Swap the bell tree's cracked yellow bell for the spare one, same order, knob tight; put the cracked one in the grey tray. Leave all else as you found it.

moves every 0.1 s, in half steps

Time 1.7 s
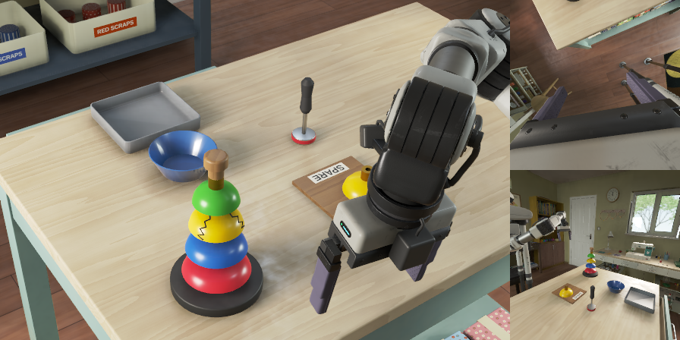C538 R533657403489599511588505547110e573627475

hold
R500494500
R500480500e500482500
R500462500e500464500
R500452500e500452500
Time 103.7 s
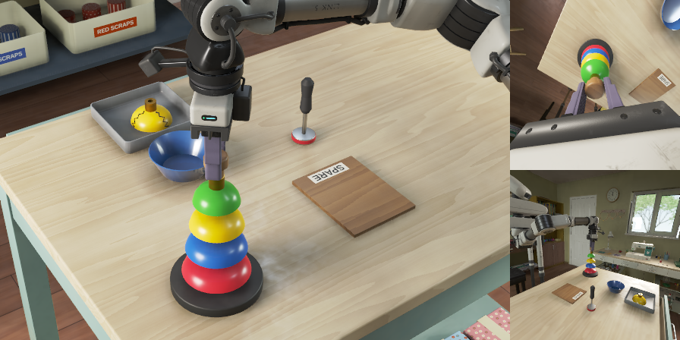C538 R489668467500600500513500599032e573622499

R502504501500570500500
R502504501500572500500e504494499
R502504501500572500500e497514505
R502504501500572500500
R502504501500572500500
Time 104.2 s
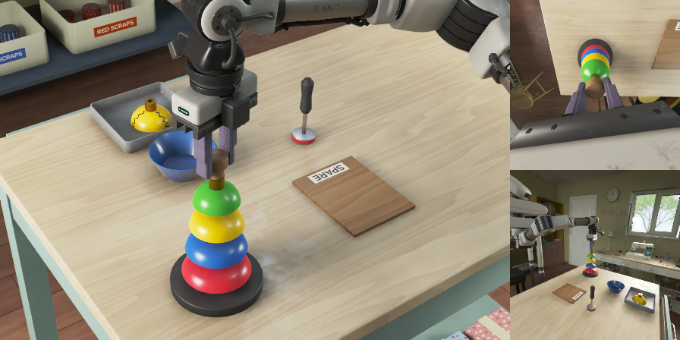C538 R489668467500600500569500572032e573623499

R502506501500572500500e504492499
R502506501500572500500e497514505
R502506501500572500500
R502506501500572500500
R502506501500572500500e503488497
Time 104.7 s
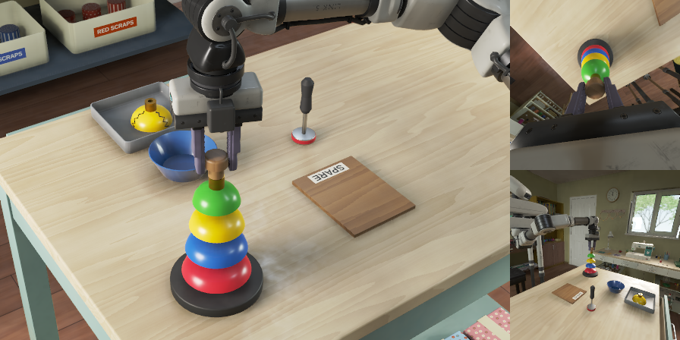C538 R489668467500600500599500517032e573622499

R502506499500572500500e499504502
R500506500500572500500e498514507
R500506500500572500500
R501506502500572500500
R501506502500572500500
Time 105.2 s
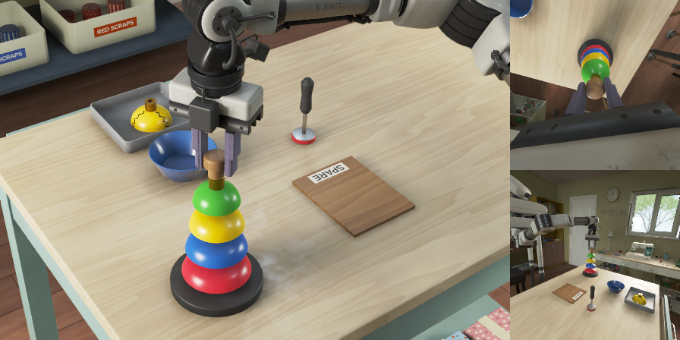C538 R490668467500600500589500455032e574621498

R501506502500570500500
R501506502500560500500
R501506502500548500500
R501506502500528500500
hold
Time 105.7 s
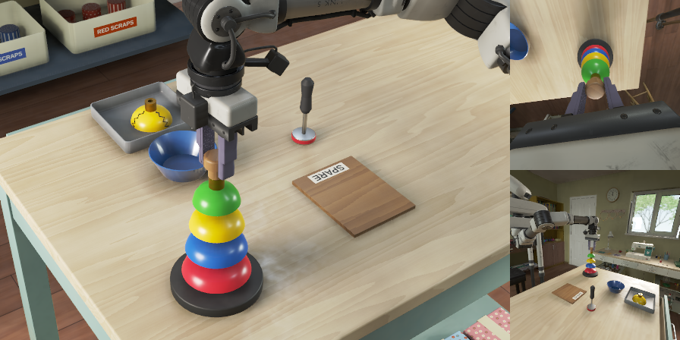C538 R490668467500600500564500423032e575617497

hold
R500500500500500500500
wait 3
R501504502500496500511e497510505
R501504502500492500500e496520509
R501506502500488500500e494524510
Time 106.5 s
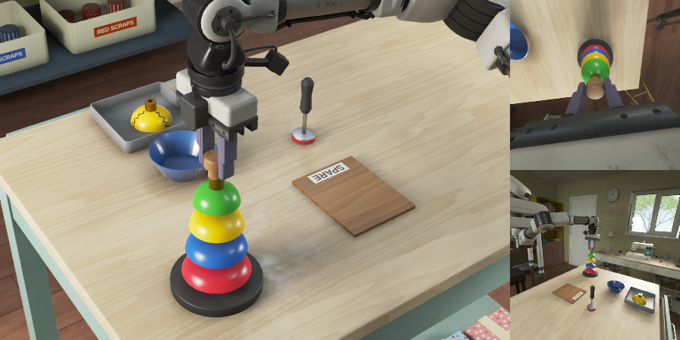C538 R490668467500600500565500424032e574619497

R500506500500482500500
R500506500500464500500e496524509
R500500500500440500500
R500498500500414500500
R500498500500394500500
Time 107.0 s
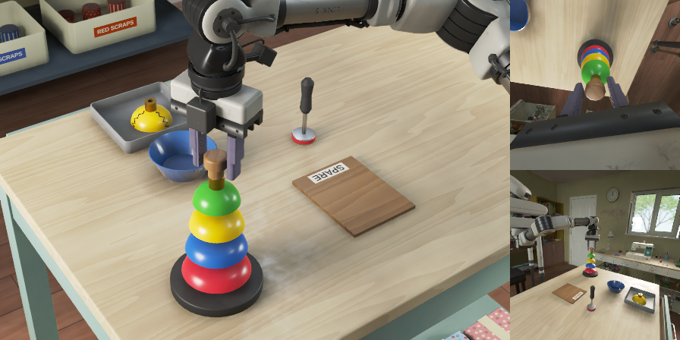C538 R490669468500600500590500457043e573624499

R499500498500384500500
R500500500500382500500e495514504
R500500500500382500500
R500498500500382500500
R499498498500382500500
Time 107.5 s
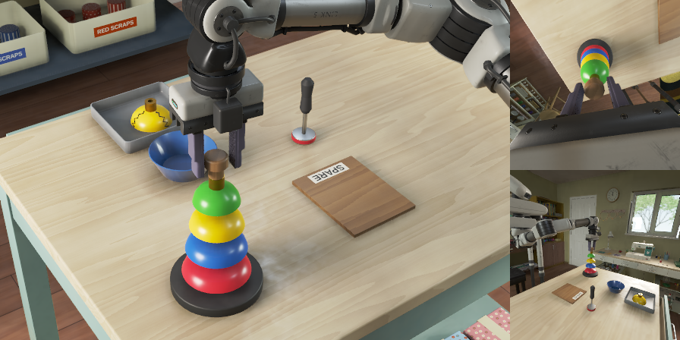C538 R490669468500600500584500555043e572629501

R499500498500382500500
R500500500500382500500
R500500500500384500483
R500498500501400502500e502492499
R500500500501422502500e510476497
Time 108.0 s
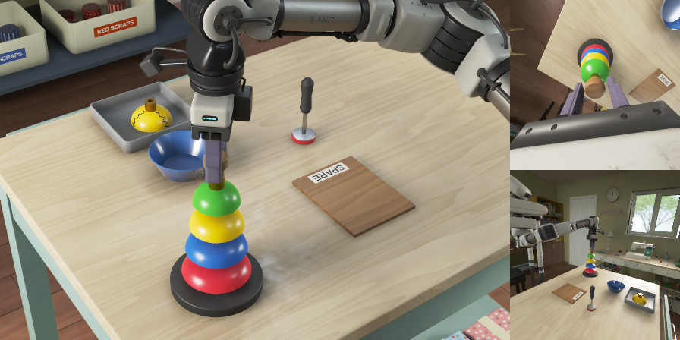C538 R490668467500600500500500600043e570633501

R501500502502458499500
R501500502500488500500
hold
hold
R500500500500520500490
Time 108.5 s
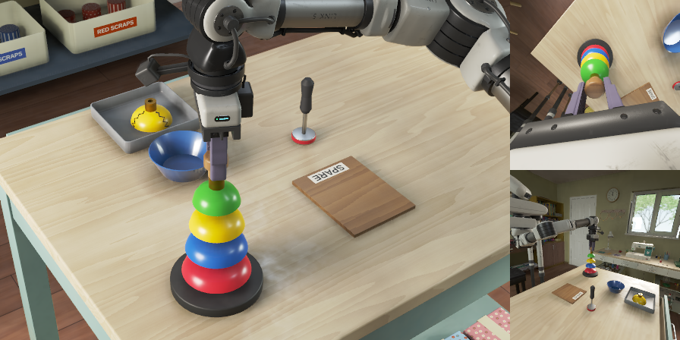C538 R490668467500600500482500598032e571630501

R501500502500538500500
R501502502500558500500
R501502502500568500500
R501502502500576500500
R501502502500578500500
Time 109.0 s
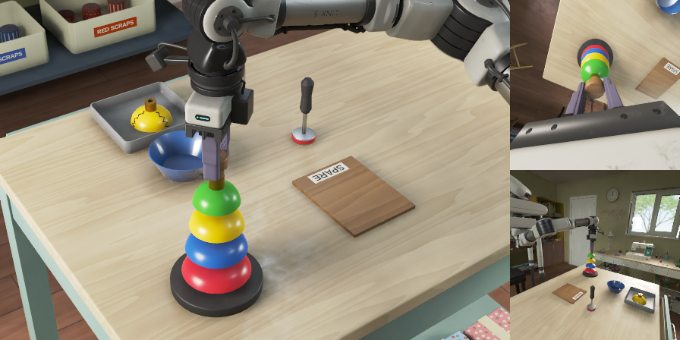C538 R490668467500600500531500595032e572627500

R501504502500578500500
R501504502500576500500
R501504502500576500500
R501504502500578500500
R501506502500578500500e501502502
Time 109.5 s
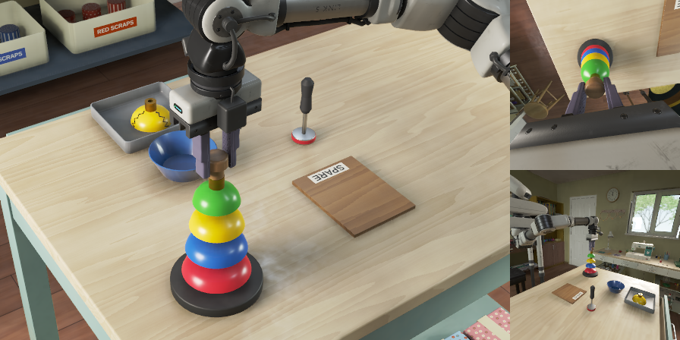C538 R490668467500600500583500556032e573622499

R501506502500578500500e500514506
R501506502498578501500
R501506502498576501500
R500500500500476500500
hold
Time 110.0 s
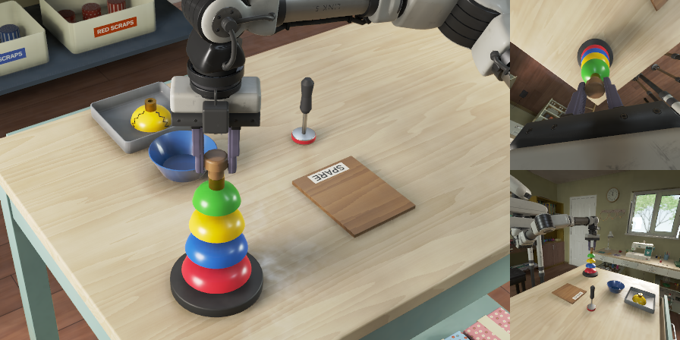C538 R490668467500600500599500515032e573622499

hold
hold
hold
R501500502500526500500
R501500502500548500500
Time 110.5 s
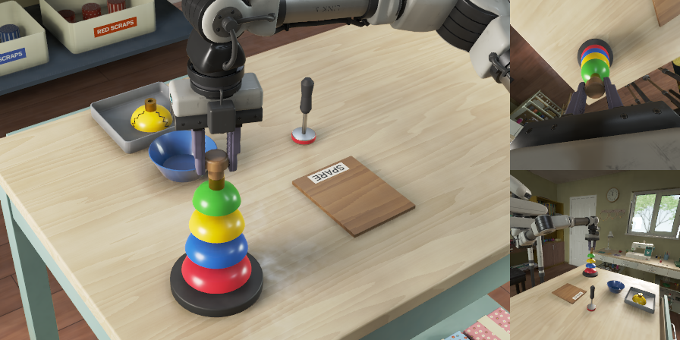C538 R490668467500600500598500519032e573623499

R501500502500542500500
hold
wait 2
R500500500500504500516
hold
hold
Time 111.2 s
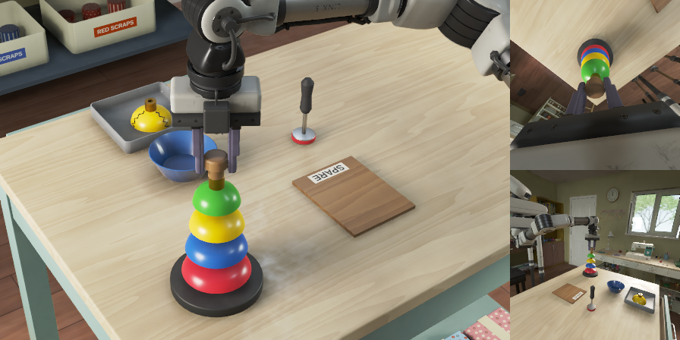C538 R490668467500600500600500507032e573622498

hold
hold
R500500500
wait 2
R500490500500500500540
R500476500500500500540
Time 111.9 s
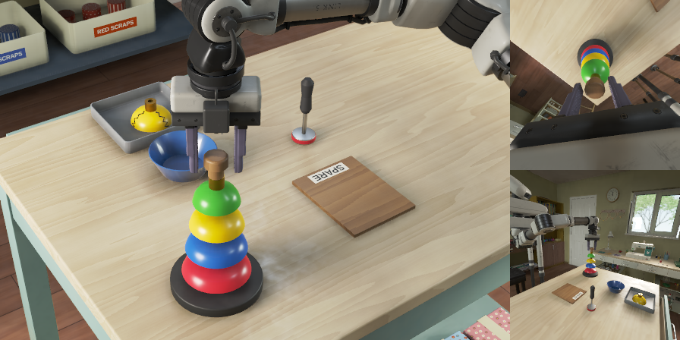C538 R490668467500600500600500506048e573621498

R500454500500500500540
R503436497500500500540
R519424493500500500540e507480494
R537424485500500500540e516490504
R555440482500500500540e530490510
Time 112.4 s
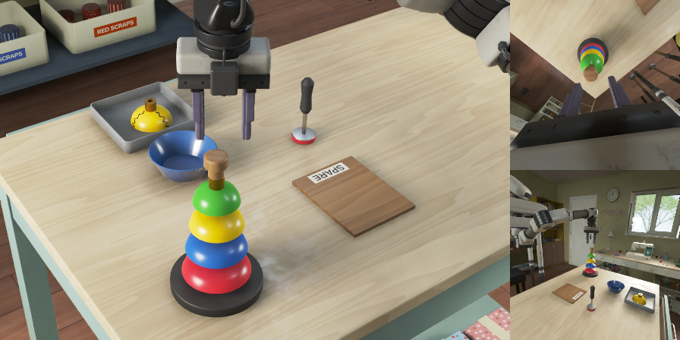C538 R493652466500600500600500506054e575617497

R561460479500500500540
R549476482500500500540
R532486489500500500527
R513494496
hold
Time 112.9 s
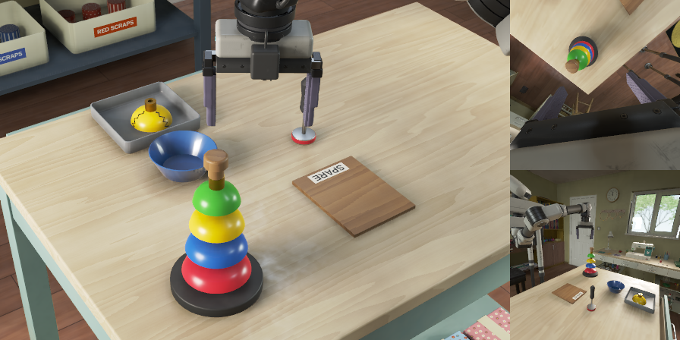C538 R504646463499600501600501506110e582614499

R500500500
hold
hold
hold
hold
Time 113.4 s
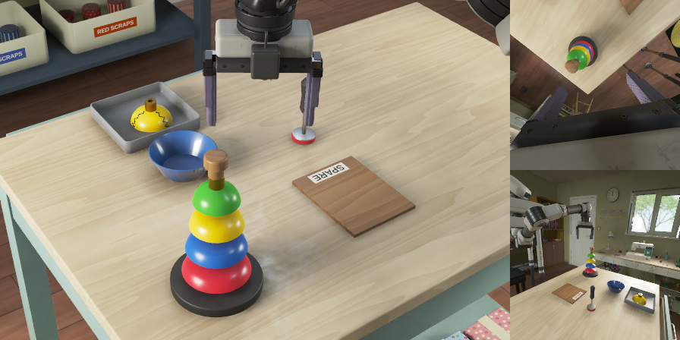C538 R504646463499600500600501506110e582614499

hold
hold
